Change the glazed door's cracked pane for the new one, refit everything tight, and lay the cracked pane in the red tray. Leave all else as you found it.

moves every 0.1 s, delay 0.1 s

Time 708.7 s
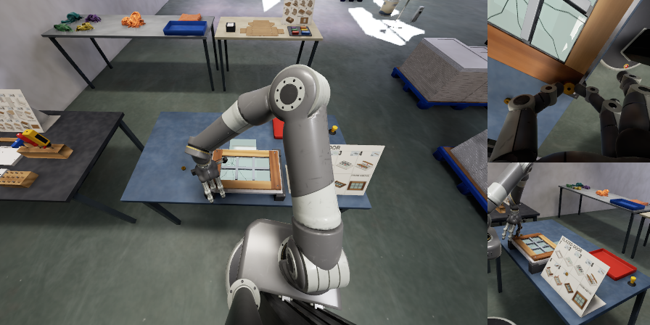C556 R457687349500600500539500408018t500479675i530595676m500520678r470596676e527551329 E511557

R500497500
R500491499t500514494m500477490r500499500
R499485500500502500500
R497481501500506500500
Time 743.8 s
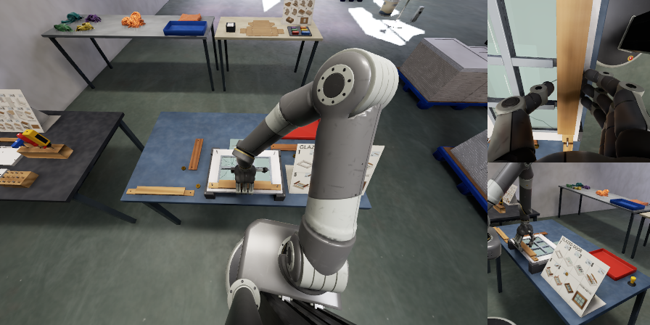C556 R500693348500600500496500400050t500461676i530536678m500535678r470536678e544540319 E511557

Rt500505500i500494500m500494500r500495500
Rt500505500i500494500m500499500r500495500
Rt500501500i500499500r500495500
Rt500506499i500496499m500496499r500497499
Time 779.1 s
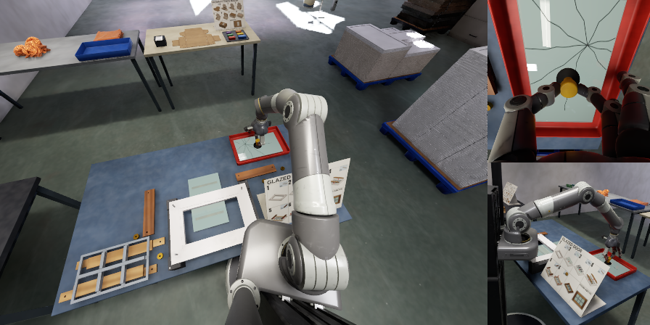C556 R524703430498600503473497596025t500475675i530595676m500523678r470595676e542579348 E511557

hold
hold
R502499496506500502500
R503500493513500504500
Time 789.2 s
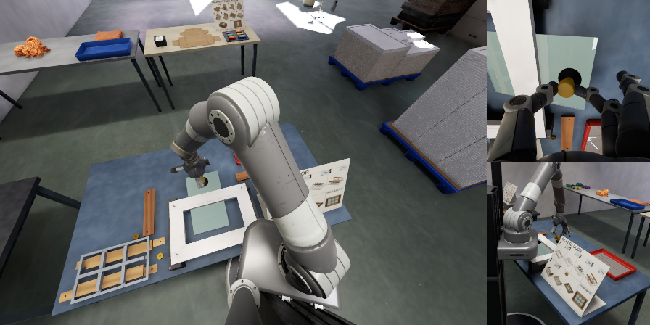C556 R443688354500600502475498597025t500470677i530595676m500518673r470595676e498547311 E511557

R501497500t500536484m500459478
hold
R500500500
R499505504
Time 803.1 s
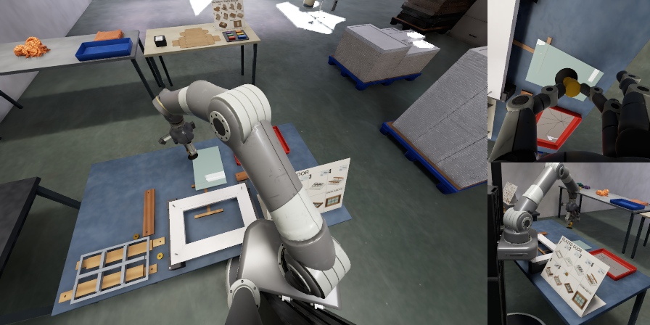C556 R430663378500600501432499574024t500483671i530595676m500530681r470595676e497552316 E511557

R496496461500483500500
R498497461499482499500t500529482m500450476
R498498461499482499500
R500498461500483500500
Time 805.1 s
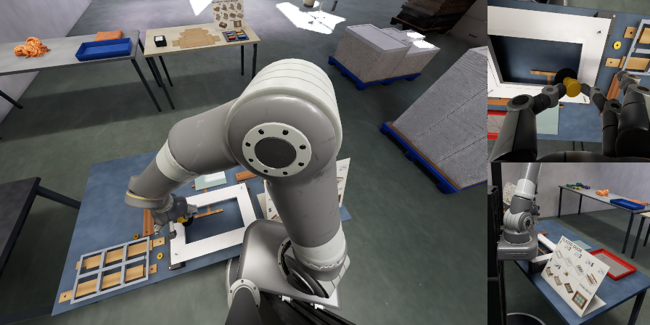C556 R436667298500600501404500471023t500484670i530595676m500531681r470595676e506530289 E511557

R501513500
R501507500
hold
R500500500
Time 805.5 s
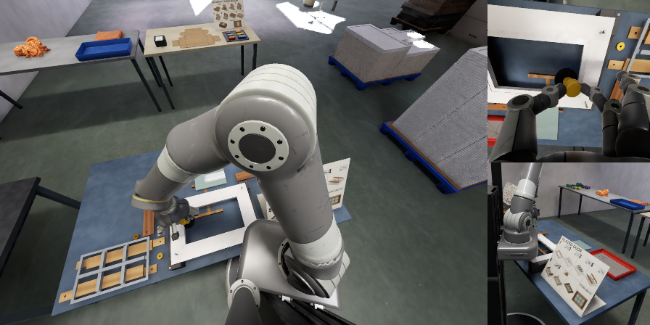C556 R436672298500600501404500471023t500484670i530595676m500531681r470595676e504532290 E511557

hold
R500499501500501500500
R501499508501505500500
R501499518502511500500
R501500530502518501500
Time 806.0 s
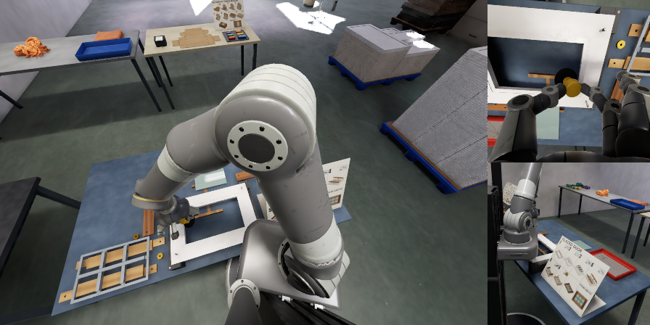C556 R436672301500600502403500477023t500484670i530595676m500531681r470595676e504532290 E511557

R502500540503524502500
R502499546504528503500
R502498547504529504500
R502498547504529504500
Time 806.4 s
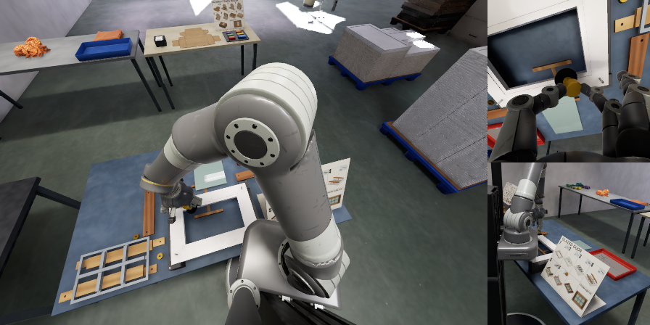C556 R437672319498600507401497516023t500484670i530595676m500531681r470595676e504533293 E511557

R502499547504530504500
R502501546504530505500
R503502545504529505500
R504504546504526505500
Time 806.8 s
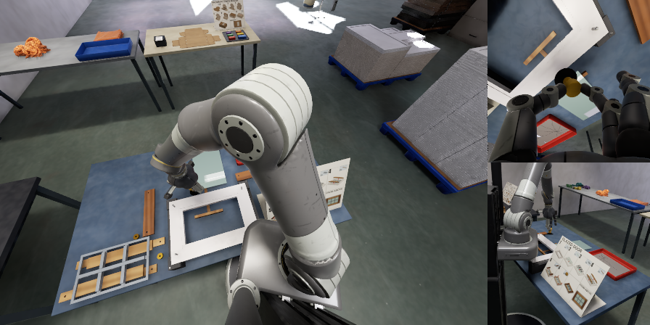C556 R438672340496599513419489558023t500484670i530595676m500531681r470595676e502535296 E511557

R504506548504524506500
R505509552504522506500
R506512553504519505500
R507515553504518506500
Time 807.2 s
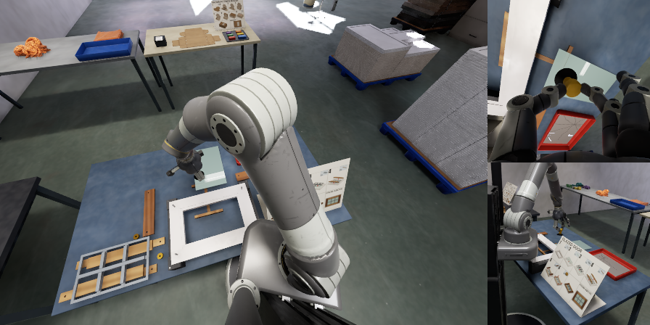C556 R440675363495598520447480582023t500484670i530595676m500531681r470595676e499541303 E511557

R507516552504519506500
R507516545503517506500
R505515534503513505500
R504517521503507503500
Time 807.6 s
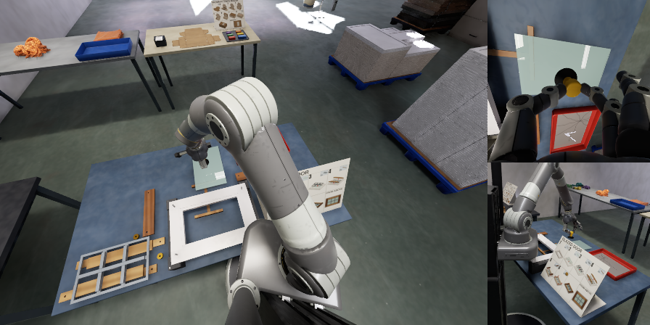C556 R444683384493596526473473592023t500484670i530595676m500531681r470595676e496549312 E511557

R501517509
R500511503
hold
R500499499500500500500
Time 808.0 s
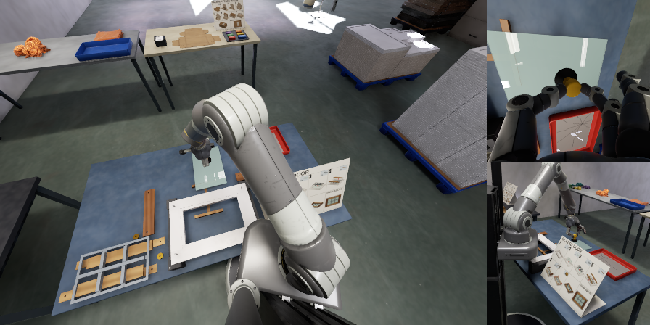C556 R444688388493596528477471593023t500484670i530595676m500531681r470595676e494553314 E511557

hold
hold
R500509500500500501500
R499519500
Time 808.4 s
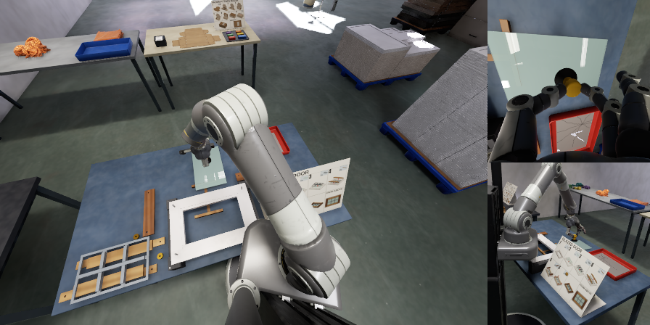C556 R444689388492596528477471593023t500484670i530595676m500531681r470595676e493553315 E511557

R499525500
R499525499500499501500
R500520498
R501514499
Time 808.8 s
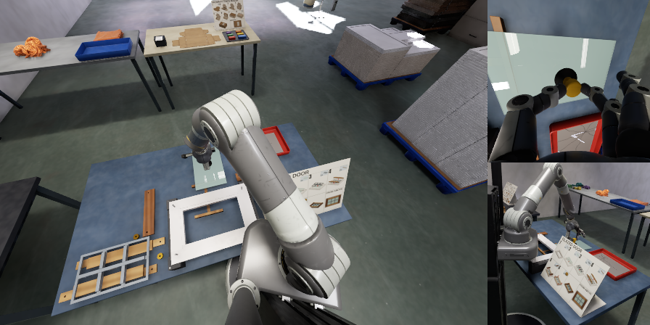C556 R444699388491596527477471593023t500484670i530595676m500531681r470595676e490559319 E511557

R500510500
R500508500
Rt500526485m500447475
hold
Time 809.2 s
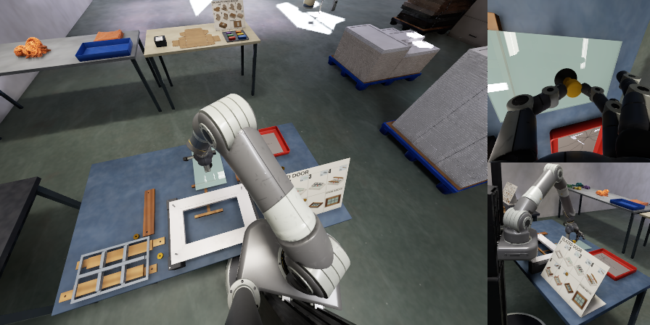C556 R443702389491596528477471593023t500486669i530595676m500532681r470595676e489561319 E511557

hold
R501504500
R501502500t500519490m500457484
Rt500507497m500485497
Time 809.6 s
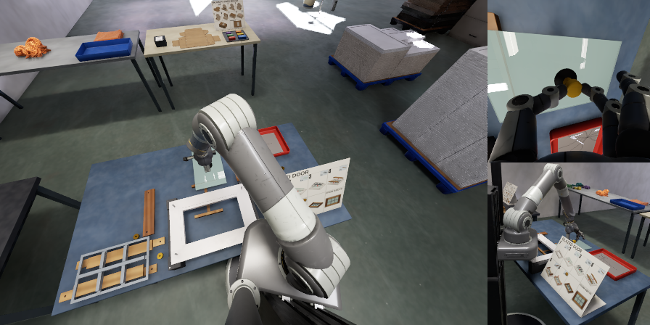C556 R444702388491596528477471593023t500486669i530595676m500532681r470595676e489560319 E511557

R501501500t500499500m500501500
Rt500498500m500501500
R500502500t500497500m500502499
Rt500496500m500503499
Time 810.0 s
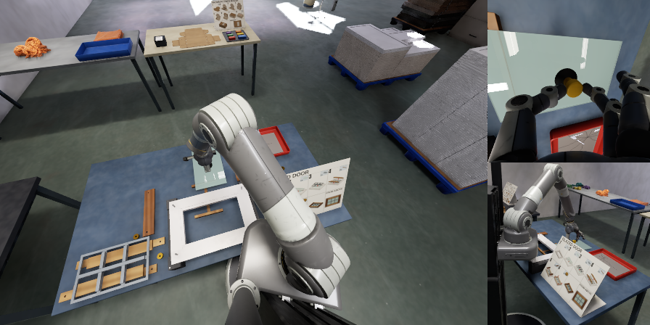C556 R444702388491596528477471593029t500484669i530595676m500536682r470595676e489560319 E511557

Rt500480505i500515492m500508497r500514493
R500500501497500499500t500472506i500517491m500506497r500517491
R500499502494500498500t500480506i500517490m500502498r500517490
R500499504490500497500t500491503i500515489m500499499r500516489
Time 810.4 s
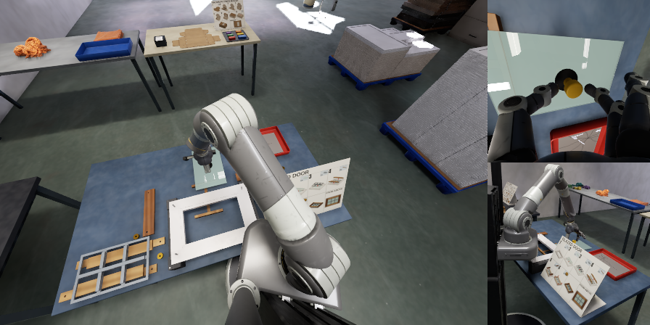C556 R444702388493597523476476594056t500462674i530610668m500541679r470610668e491562321 E511557

R499499505487500496500t500498501i500513490m500498499r500513490
R499499506485500495500t500500501i500510492r500510492
R499499505485500496500m500499500
R499499504488500497500i500502498m500499500
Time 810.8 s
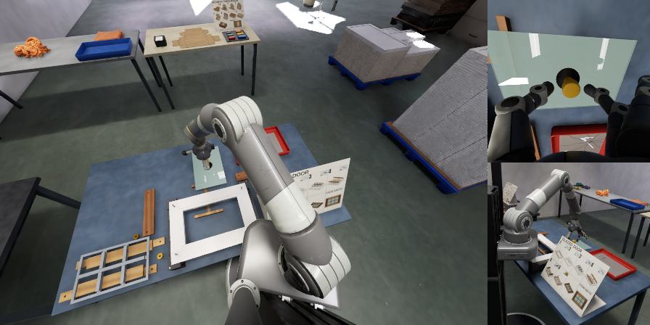C556 R444702390499600502476498597056t500460676i530623658m500539678r470623658e495571330 E511557

R499499503492500498500
R499500501496500499500i500501499
Rt500499500
hold
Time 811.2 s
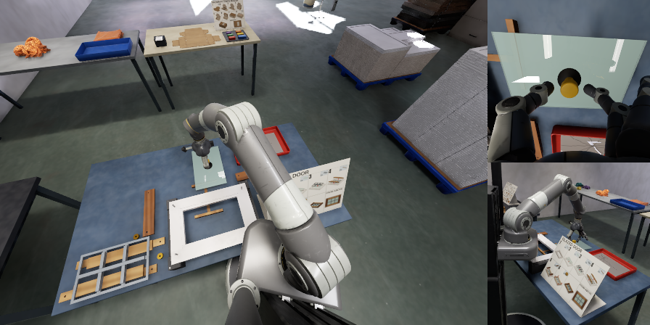C556 R443702391501600495476506597056t500459676i530625657m500539678r470624657e495575333 E511557

hold
R500499501t500505500m500495500
R500499502
Rt500505500m500495500
Rt500505500m500495500
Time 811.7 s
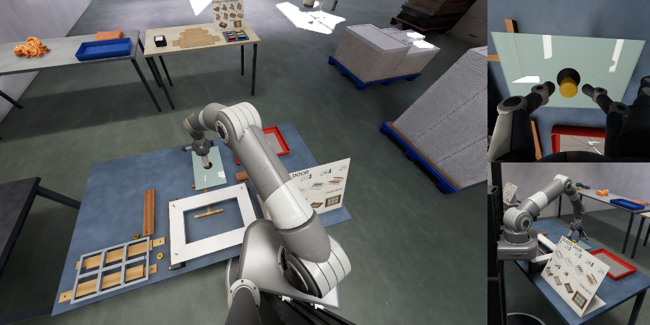C556 R443702391501600495476505597048t500463676i530625657m500534678r470624657e495576333 E511557

R501500500t500505500m500495500
Rt500505500m500495500
Rt500505500m500495500
Rt500505500m500495500
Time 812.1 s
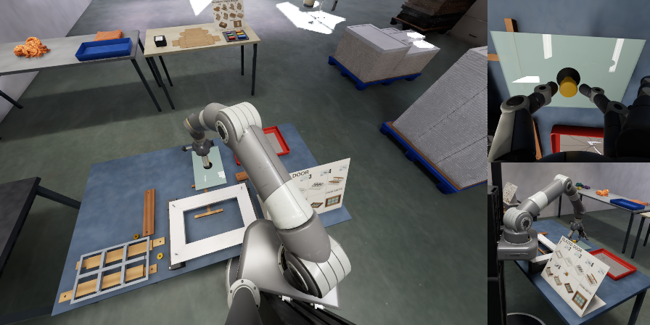C556 R443702391501600495476505597037t500469676i530625657m500529678r470624657e495575333 E511557

Rt500505500m500495500
Rt500505500m500495500
Rt500501500m500495500
Rt500512496i500497503m500483494r500498502
Rt500524490i500493506m500465483r500493506
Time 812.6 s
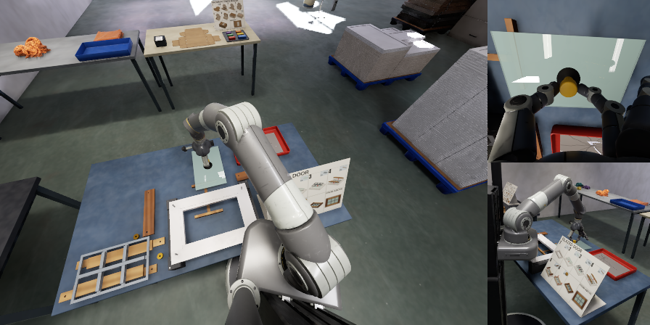C556 R443702391501600495476505597029t500472676i530625657m500525678r470624657e495575333 E511557

Rt500534484i500493506m500453472
R500501500i500492506m500454473r500492506
R500503500i500492506m500453474r500492506
R500504500i500492506r500492506
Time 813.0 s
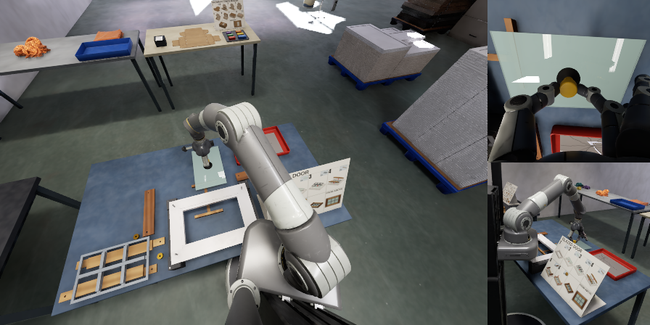C556 R443702391501600495476505597025t500474675i530616664m500523677r470616664e495576334 E511557

Ri500492505r500492505
R500502500i500492505r500492505
R500498500i500492505r500493504
R500494500501500500500i500492505m500453473r500493504
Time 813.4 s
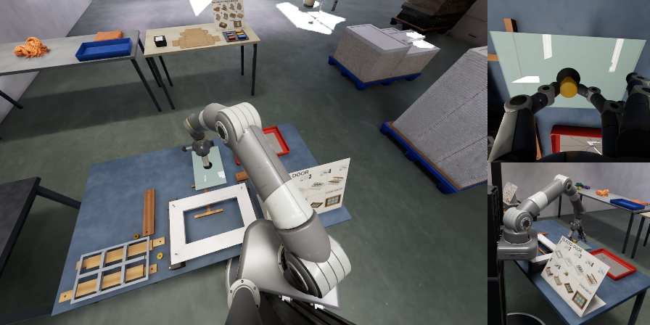C556 R443702391501600495476505597025t500474675i530606671m500523677r470606671e495576333 E511557

R500491500
R500486499501500501500i500497501r500495502
R500484500501500501500
R501480500502500500500i500499500r500496502
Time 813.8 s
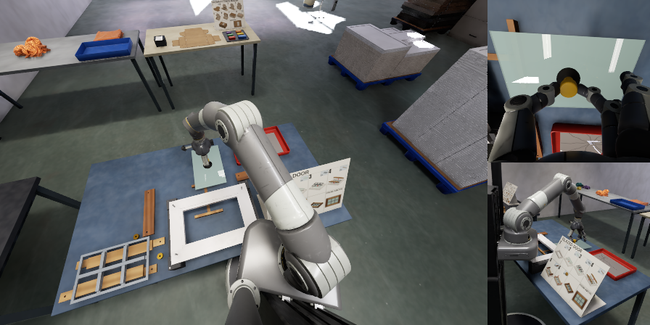C556 R443699391500600496476504597025t500474675i530599675m500523677r470599674e496572332 E511557

R501476499502500500500i500497501r500496502
R500476499502500500500i500496502
R500478499
R500485500501500500500
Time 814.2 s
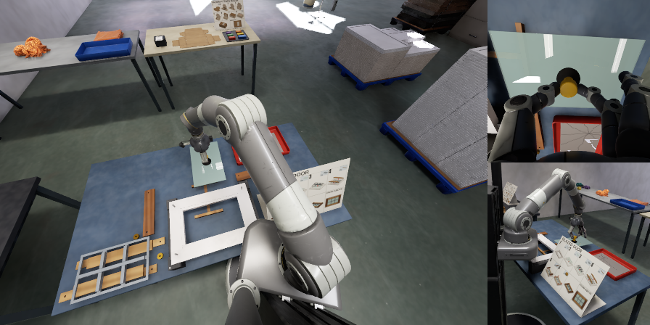C556 R443689391500600499476500597025t500474675i530596676m500523677r470595676e497565328 E511557

R500492500
hold
hold
hold
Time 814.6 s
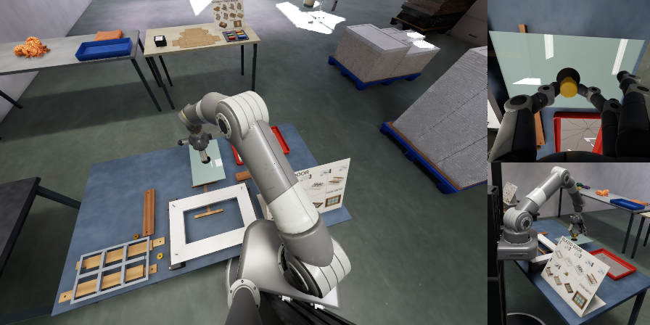C556 R443687391500600500476500597025t500474675i530595676m500523677r470595676e497564327 E511557

R501498500
hold
R501498500
R501498500
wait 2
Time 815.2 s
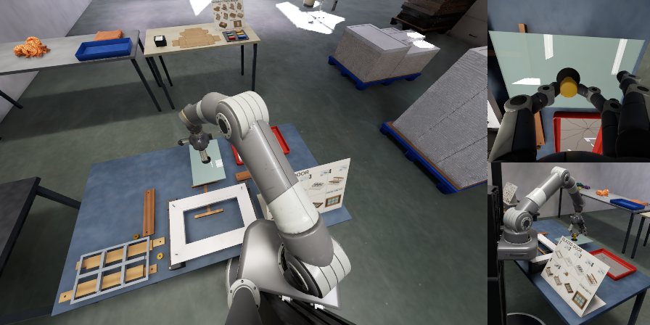C556 R444687391500600500476500597025t500474675i530595676m500523677r470595676e497564327 E511557

R501487499
R502475496
R503470487500503500500
R505472478500507500500
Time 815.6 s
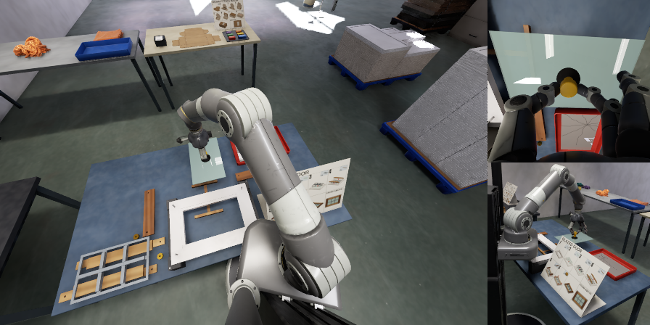C556 R444679389500600500477500597025t500474675i530595676m500523677r470595676e499558324 E511557

R505480476500512500500
R506488476499516500500
R507493473499518500500
R508492468500519500500
